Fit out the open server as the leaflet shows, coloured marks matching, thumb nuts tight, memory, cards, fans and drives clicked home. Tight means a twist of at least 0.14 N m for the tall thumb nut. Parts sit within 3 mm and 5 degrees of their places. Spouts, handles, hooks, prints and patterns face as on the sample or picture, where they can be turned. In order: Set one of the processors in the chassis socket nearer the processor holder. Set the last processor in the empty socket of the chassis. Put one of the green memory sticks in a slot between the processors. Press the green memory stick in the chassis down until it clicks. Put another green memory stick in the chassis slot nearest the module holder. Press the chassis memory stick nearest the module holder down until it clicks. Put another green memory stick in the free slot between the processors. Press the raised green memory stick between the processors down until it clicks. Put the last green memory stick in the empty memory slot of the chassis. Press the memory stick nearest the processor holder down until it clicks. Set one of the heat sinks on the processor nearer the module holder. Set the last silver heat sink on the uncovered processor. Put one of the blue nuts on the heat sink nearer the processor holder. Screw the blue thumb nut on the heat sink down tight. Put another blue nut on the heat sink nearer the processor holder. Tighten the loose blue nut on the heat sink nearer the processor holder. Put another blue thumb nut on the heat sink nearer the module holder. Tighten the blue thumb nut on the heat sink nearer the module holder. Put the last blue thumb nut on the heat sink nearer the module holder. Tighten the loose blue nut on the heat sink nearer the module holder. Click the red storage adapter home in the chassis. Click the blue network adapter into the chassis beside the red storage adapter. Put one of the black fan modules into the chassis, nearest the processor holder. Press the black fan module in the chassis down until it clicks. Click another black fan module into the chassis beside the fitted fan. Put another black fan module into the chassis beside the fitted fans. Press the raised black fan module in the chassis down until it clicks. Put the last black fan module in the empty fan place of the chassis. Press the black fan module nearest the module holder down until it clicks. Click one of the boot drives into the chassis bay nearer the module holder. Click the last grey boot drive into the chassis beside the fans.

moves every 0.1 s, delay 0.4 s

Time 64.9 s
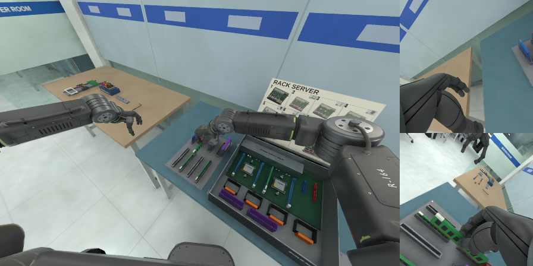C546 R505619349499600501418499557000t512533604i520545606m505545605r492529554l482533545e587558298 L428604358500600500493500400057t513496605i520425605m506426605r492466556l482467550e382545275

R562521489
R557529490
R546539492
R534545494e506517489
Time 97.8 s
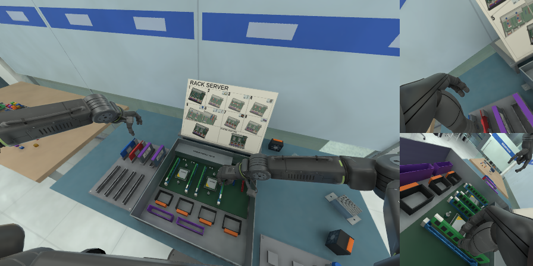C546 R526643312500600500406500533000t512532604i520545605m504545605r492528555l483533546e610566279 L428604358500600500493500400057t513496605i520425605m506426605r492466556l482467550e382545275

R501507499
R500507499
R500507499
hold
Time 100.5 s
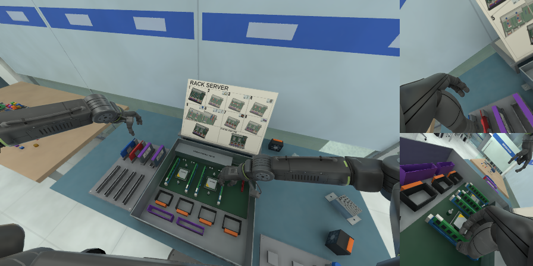C546 R529643311500600500405500532012t513527605i520552605m505552605r491534555l482533550e612565278 L428604358500600500493500400057t513496605i520425605m506426605r492466556l482467550e382545275

R500507499m501500500
R500509499i499501501
R500510499m501501500
R501512498m500502501
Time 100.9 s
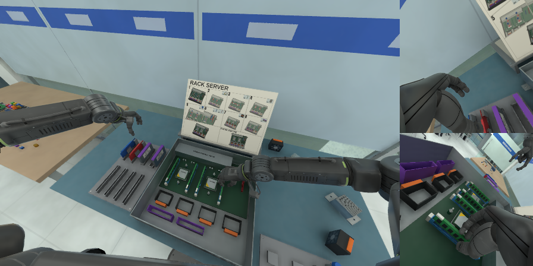C546 R529644311501600500406501533012t513527605i520551605m505551605r491534555l482533550e612566278 L428604358500600500493500400057t513496605i520425605m506426605r492466556l482467550e382545275

R502514498i501505502
hold
Ri501507503m500503502
Ri501508503
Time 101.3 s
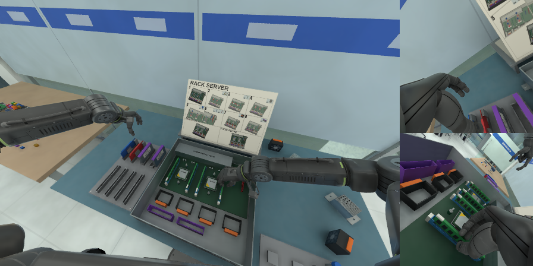C546 R529645312500600500406500533009t513527605i519548604m506550604r491534555l482533550e611567279 L428604359500600501493501400057t513496605i520425605m506426605r492466556l482467550e382545276

Ri502509503m500504502
Ri502510503
Ri502511503m500505503
R503504499i502512503
R503498499i503512503m500505503
R503492500i503512503m500505503
R501487500i502510502
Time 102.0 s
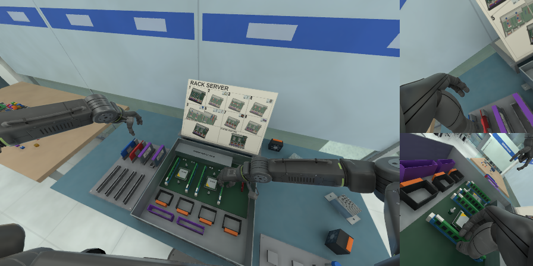C546 R528646312500600500406500533009t513527605i519547604m505550604r491534555l482533550e611568279 L428604359500600501493501400057t513496605i520425605m506426605r492466556l482467550e382545276

R500487499i499497499m500501500
Ri498493498m500497498
hold
Ri499496499
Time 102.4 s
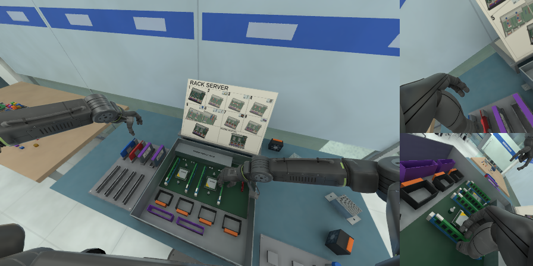C546 R529645311501600500406501533017t513527605i522559607m505555607r491534555l482533550e611567278 L428604359500600500493500400057t513496605i520425605m506426605r492466556l482467550e382545275

Ri500498500
hold
hold
hold
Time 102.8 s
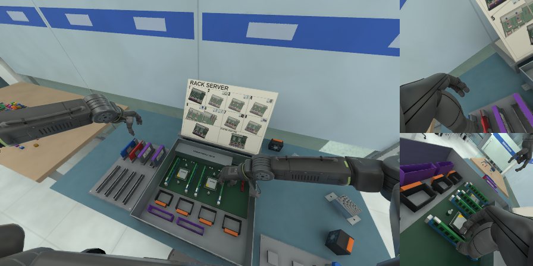C546 R529642311501600500406501533013t513527605i520553605m505552605r491534555l482533550e612565278 L428604358500600501493501400057t513496605i520425605m506426605r492466556l482467550e382545275

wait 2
R504488500500501500500t500494500i500506500m500505500
R511476503500502500500t500489500i500511500m500511500
R526468508501505500500t500484500i500516500m500515500e518476482
R541469513500507500500t500483500i500517500m500517500e522475474
R553475517500510500500t500482500i500517500m500517500e523479468
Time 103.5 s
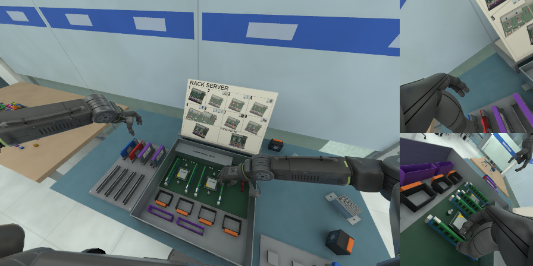C546 R529642311501600500406501533012t513527605i520551605m505552605r491534555l482533550e612565278 L428604358500600500493500400057t513496605i520425605m506426605r492466556l482467550e382545275

R560483520500511500500t500486500i500513500m500513500
R563490521500511500500
R564494521500511500500
R564497521500511500500
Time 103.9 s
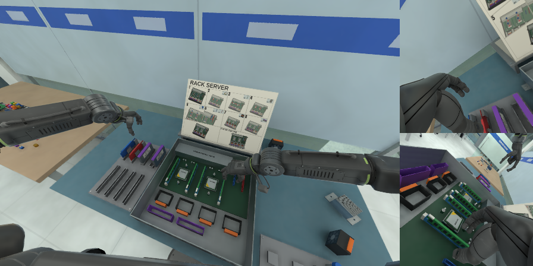C546 R536633313501600500407501538044t513512605i520568606m505568605r491534555l482533550e617559273 L428604358500600500493500400057t513496605i520425605m506426605r492466556l482467550e382545275

R564499521500512500500
R564500521500512500500
R563500521500512500500e504499489
R563499522501512499500
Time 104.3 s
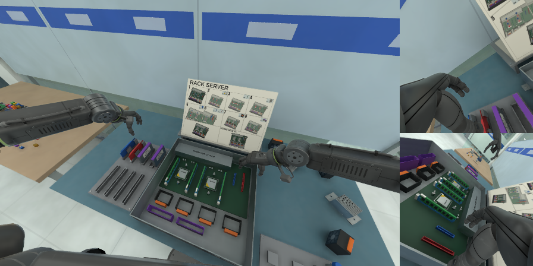C546 R557629321500600500413500549070t512498605i520580606m505580605r491534555l482533550e624555261 L428604358500600500493500400057t513496605i520425605m506426605r492466556l482467550e381545275

R563500522501511499500
R564500522501511499500
R564502521500511500500
R563505521500512500500
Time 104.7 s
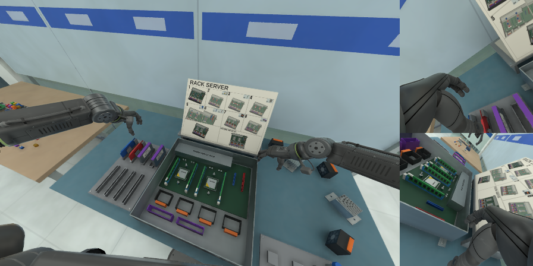C546 R579628329499600500421500561070t512498605i520580606m505581605r491534555l482533550e626556254 L428604358500600500493500400057t513496605i520425605m506426605r492466556l482467550e381545275

R561510521500512499500
R557518519500511499500e490513525
R550525517501509499500e487518527
R536530512501507499500e486520525
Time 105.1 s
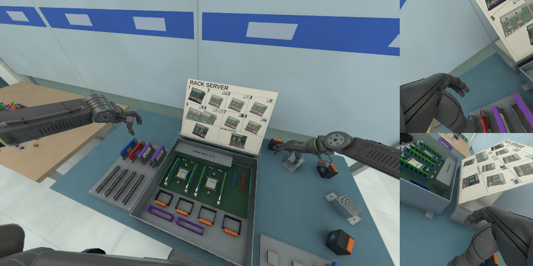C546 R601629336499600500429500571070t512498605i520580606m505581605r491534555l482533550e626557253 L428604358500600500493500400057t513496605i520425605m506426605r492466556l482467550e381545275

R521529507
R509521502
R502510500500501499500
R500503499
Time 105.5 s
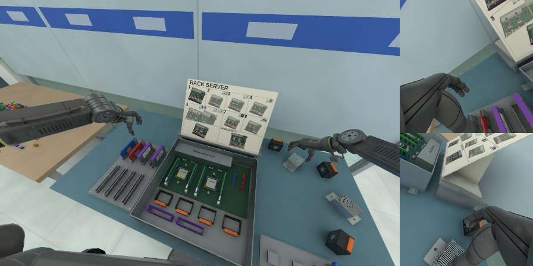C546 R621634343499600500439499579070t512498605i520581606m505581605r491534555l482533550e623561260 L428604358500600500493501400057t513496605i520425605m506426605r492466556l482467550e381545275

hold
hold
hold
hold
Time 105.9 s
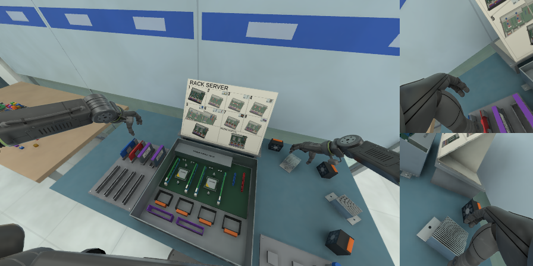C546 R627642345499600500442499581070t512498605i520581606m505581605r491534555l482533550e620566264 L428604358500600500493500400057t513496605i520425605m506426605r492466556l482467550e381545275

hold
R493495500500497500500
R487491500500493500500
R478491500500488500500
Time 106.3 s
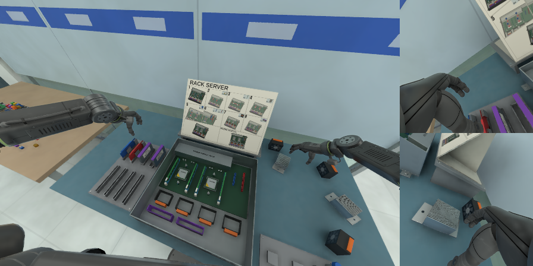C546 R627642345500600500442500582070t512498605i520581606m505581605r491534555l482533550e620567265 L428604358500600500493500400057t513496605i520425605m506426605r492466556l482467550e381545275

R472493500500485500500
R469497500500483500500
R470500501500483500500
R475504500500486500500
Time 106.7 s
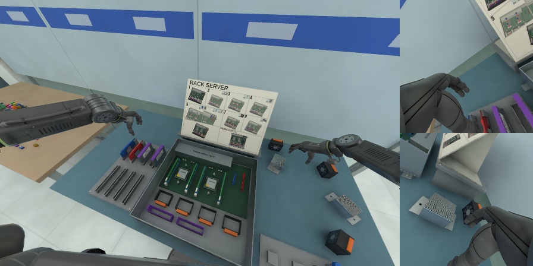C546 R625641346500600500440500580070t512498605i520581606m505581605r491534555l482533550e620566265 L428604358500600500493500400057t513496605i520425605m506426605r492466556l482467550e381545275

R481507500500490500500
R489506499500494500500
R494503499
hold
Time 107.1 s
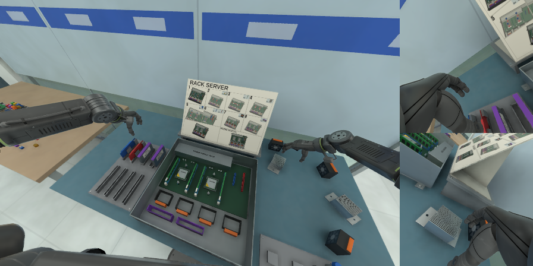C546 R615640346500600500426500567070t512498605i520581606m505581605r491534555l482533550e619566266 L428604358500600500493500400057t513496605i520425605m506426605r492466556l482467550e381545275

hold
hold
R497504504500502500500
R494509508500504500500
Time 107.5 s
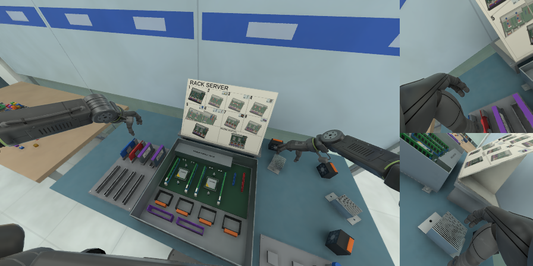C546 R611642346500600500420500560070t512498605i520581606m505581605r491534555l482533550e618567268 L428604358500600500493500400057t513496605i520425605m506426605r492466556l482467550e381545275

R493515509500505500500e490507513
R495518506
R498518503501502500500
R499516500
R500510499
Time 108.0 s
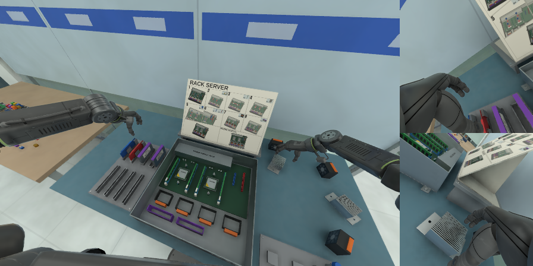C546 R610643348500600500421500561070t512498605i520581606m505581605r491534555l482533550e617568270 L428604358500600500493500400057t513496605i520425605m506426605r492466556l482467550e381545275

hold
hold
hold
hold
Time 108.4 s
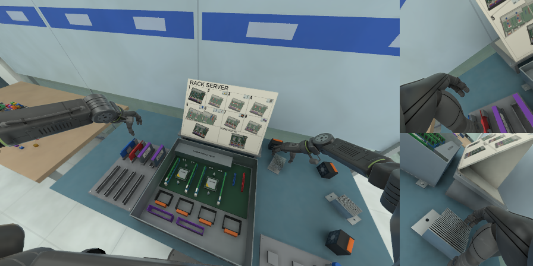C546 R609649349500600500423500564070t512498605i520581606m505581605r491534555l482533550e614571272 L428604358500600500493500400057t513496605i520425605m506426605r492466556l482467550e381545275

hold
R499499499
R499498499
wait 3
R500500499t500502500i500499500m500498500
R500500498499500500500t500504500i500496500m500495500
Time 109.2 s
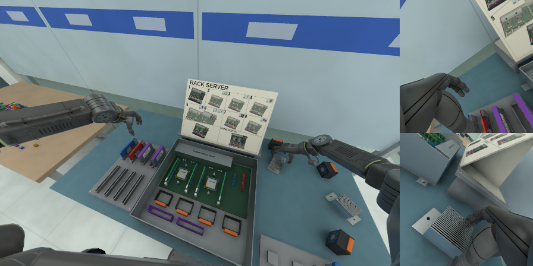C546 R608651349500600501423500564070t512498605i520581606m505581605r491534555l482533550e614572273 L428604358500600500493500400057t513496605i520425605m506426605r492466556l482467550e381545275

hold
Rt500503500i500496500m500495500
Rt500503500i500496500m500501500
Rt500503500m500501500
Rt500503500i500496500
